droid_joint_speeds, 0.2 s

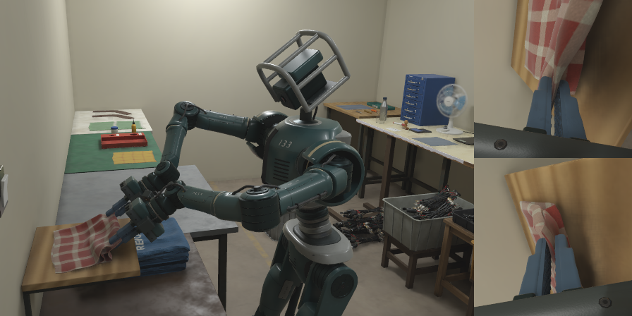R joints 104 21 -119 97 -142 60 12, 622 -71 1067, 83 0 -56, -56 1 -83, 7. L joints 90 33 -100 100 31 -66 -5, 622 112 1068, 83 -1 -56, -56 2 -83, 6. Torso joints 469. Base. Camera 664 1239 1639, -30 -91 -29, -95 31 2

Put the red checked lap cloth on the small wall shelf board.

[-0.07, 0.04, -0.01, 0.17, -0.10, 0.08, 0.13, 0.96, -0.11, 0.06, -0.04, 0.19, -0.18, -0.09, 0.15, 0.98, 0.000, 0.000, 0.000, 0.00]
